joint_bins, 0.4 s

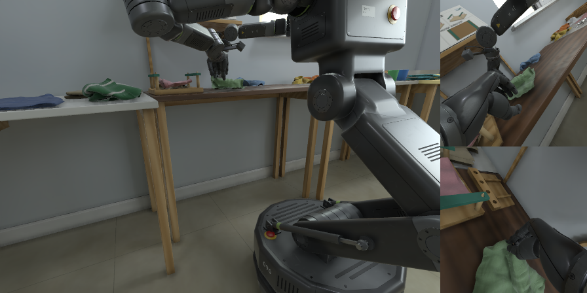R joints 100 -11 -93 48 -108 57 -143, 638 168 856, 0 0 -100, 88 47 0, 0, tips 17 41 125, 23 53 127, 4 47 125, -13 47 122, -27 49 110. L joints 30 81 -39 137 18 -23 57, 445 198 857, 46 -31 -83, -69 46 -56, 25, tips 15 -27 125, 21 -67 125, 4 -67 125, -13 -67 122, -27 -69 109. Torso joints 184. Base. Camera -452 625 848, 87 -38 -32, -41 -91 -3

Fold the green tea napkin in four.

127 122 130 115 132 126 115 0 128 128 128 128 128 128 128 128 128 128 128 128 128 128 128 127 123 127 126 124 130 126 66 128 128 128 128 128 128 128 128 128 128 128 128 128 128 128 128 128 128 128
